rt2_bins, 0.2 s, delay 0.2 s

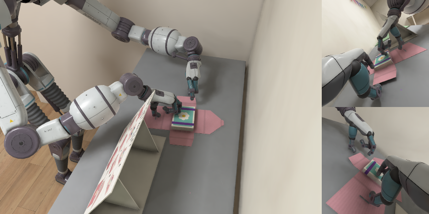R 715 -27 29, 14 5 -99, 93 34 15, 40, tips 22 17 145, 22 99 146, 8 54 93. L 789 126 33, 13 -39 -91, -31 86 -41, 39, tips 22 -17 145, 22 -99 146, 9 -54 93. Base. Camera 956 -832 886, -23 68 -69, 95 30 -2

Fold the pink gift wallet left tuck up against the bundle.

0 128 128 128 128 128 128 170 128 128 128 128 128 128 128 128 128 129 125 126 128 128 128 171 128 128 128 128 128 128 128 128 128 128 128 128
